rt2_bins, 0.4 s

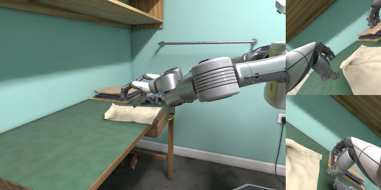R 792 -37 914, 59 4 -81, 81 5 59, 54, tips 13 16 134, 24 86 135, 6 86 135, -11 87 132. L 754 203 914, 57 -4 -82, -82 6 -57, 54, tips 13 -16 134, 25 -86 135, 7 -86 135, -11 -86 131. Base. Camera 360 1022 1171, 36 -90 -25, -93 -37 -1

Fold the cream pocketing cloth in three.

0 76 122 121 129 109 127 123 128 128 128 128 128 128 128 128 128 128 128 128 88 128 121 128 105 128 122 128 128 128 128 128 128 128 128 128 128 128 128 128 128 128
